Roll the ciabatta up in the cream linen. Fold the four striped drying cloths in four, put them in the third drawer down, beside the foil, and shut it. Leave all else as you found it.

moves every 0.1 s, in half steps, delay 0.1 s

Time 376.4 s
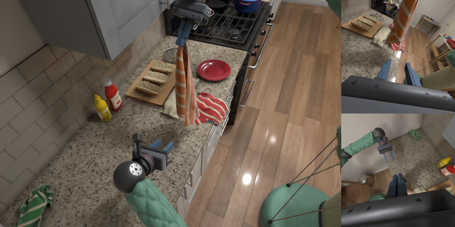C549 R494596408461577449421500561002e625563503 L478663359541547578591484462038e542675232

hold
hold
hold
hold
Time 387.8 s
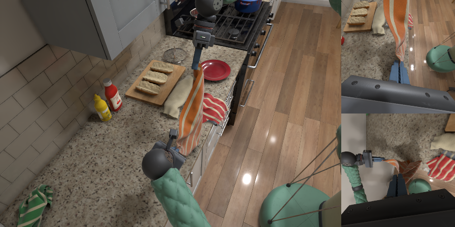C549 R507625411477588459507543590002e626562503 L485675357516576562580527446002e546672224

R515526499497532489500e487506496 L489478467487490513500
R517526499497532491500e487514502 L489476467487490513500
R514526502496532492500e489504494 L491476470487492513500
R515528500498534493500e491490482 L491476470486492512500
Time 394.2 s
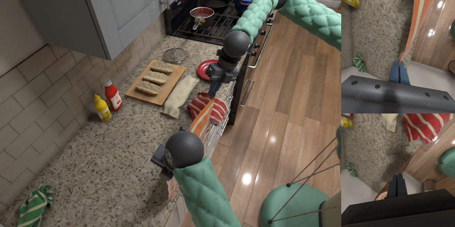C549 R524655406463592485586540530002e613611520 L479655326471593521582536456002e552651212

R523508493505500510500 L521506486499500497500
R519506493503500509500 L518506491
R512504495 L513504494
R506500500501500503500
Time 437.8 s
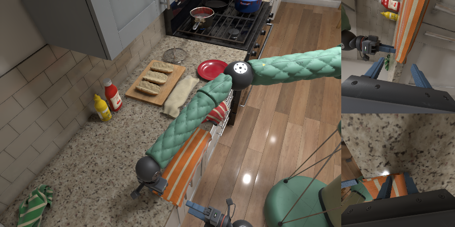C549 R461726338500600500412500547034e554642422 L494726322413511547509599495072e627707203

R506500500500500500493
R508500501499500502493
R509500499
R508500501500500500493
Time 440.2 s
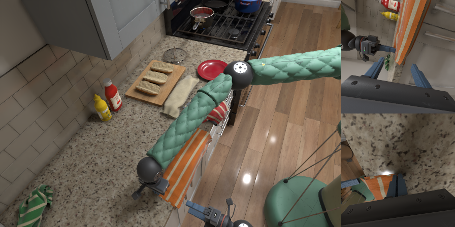C549 R463726337500600500412500547003e554642423 L494726322412510547509599495072e619695199

Le473468500
Le472466502
Le474468502
Le474470502
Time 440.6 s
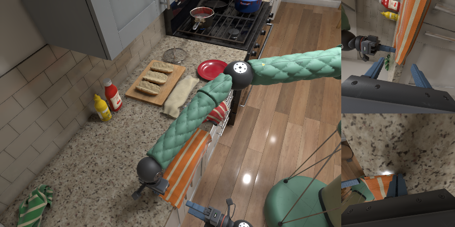C549 R463726337500600500412500547003e554642423 L494726322413510547509599495072e615686198

Le472468503
Le471468505
Le473470506
Le475474507
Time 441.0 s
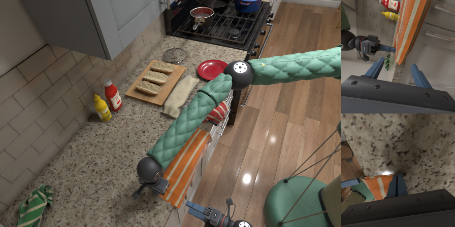C549 R463726337500600500412500547003e554642423 L494726322412510547509599495072e610678198

hold
hold
hold
L501498503502500501508
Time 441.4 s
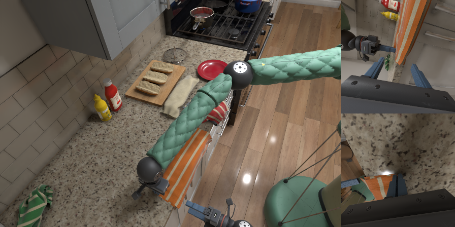C549 R463726337500600500412500547003e554642423 L494726322413510547509599495072e609676198

L495498503503500503500
L493500502503500505500
L491498501503500505500
L491498501503500505500
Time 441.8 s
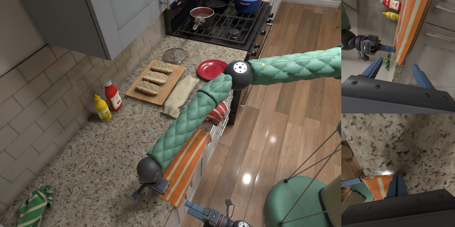C549 R463726337500600500412500547003e554642423 L492726322412507548506600497080e609679199

L492498504503500505500
L492498506501500504500
L492496506501500504500
L492496506503500505500
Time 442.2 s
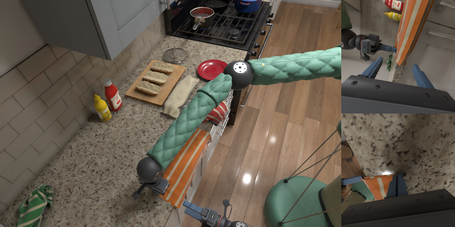C549 R463726337500600500412500547003e554642423 L490726322412504548503600498080e608681200

L492498504
L492498504503500503500e487510513
L490496505
L491496508
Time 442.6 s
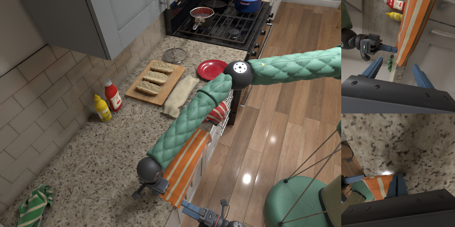C549 R463726337500600500412500547003e554642423 L488726323412500548501600501080e606682202

L492496506
L492494506
L493494508
L493496508
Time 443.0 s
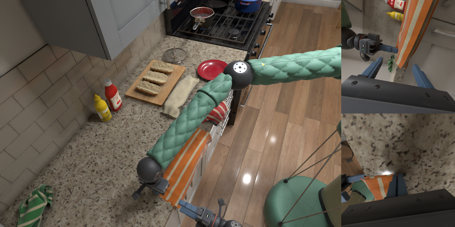C549 R463726337500600500412500547003e554642423 L485726324412500548501600501080e605683203

L491496508
L492494506
L492494506
L492494506
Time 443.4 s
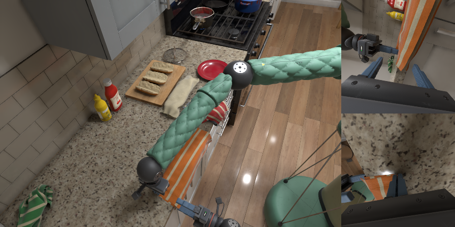C549 R463726337500600500412500547003e554642423 L483726325412500548501600501080e604683204

L494494506
L496494505
hold
hold
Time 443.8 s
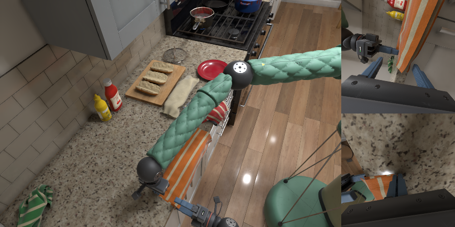C549 R463726337500600500412500547003e554642423 L482726326412500548501600501080e603684205

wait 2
L503496499499500502493
L503494497
L503494499497500501493
hold
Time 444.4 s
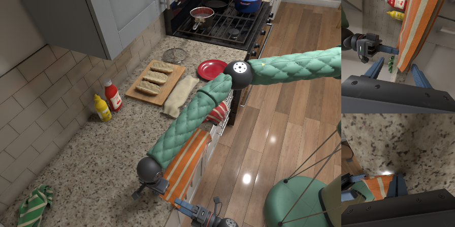C549 R463726337500600500412500547003e554642423 L482725325412500548500600500067e603683204

L501496503500500500493
hold
L502496501500500500493
hold
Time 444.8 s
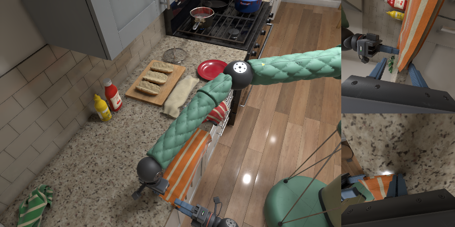C549 R463726337500600500412500547003e554642423 L482725325412500548500600500053e603683204

L501496503499500502493
hold
L503498503500500500493
hold
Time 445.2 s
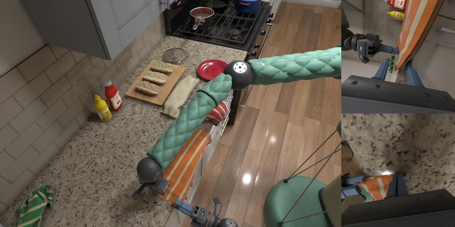C549 R463726337500600500412500547003e554642423 L482725325412500548499600500039e603684205

L502496501500500500493
hold
L501496503500500500493
L503496503
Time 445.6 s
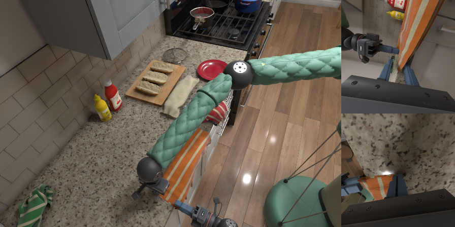C549 R463726337500600500412500547003e554642423 L482726325412500548500600500025e603684205

L503496503500500500493
hold
L502496501500500500493
hold
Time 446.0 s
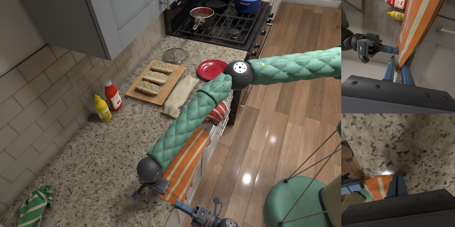C549 R463726337500600500412500547003e554642423 L482726325412500548500600500011e603684204

L501496503499500502496
hold
L503496503500500500497
hold
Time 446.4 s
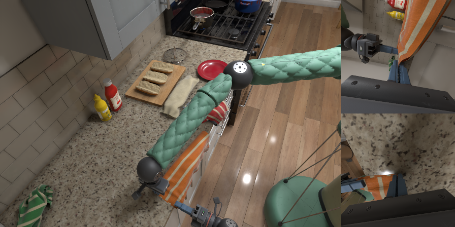C549 R463726337500600500412500547003e554642423 L482726325412499548499600500003e603684205

hold
hold
hold
hold
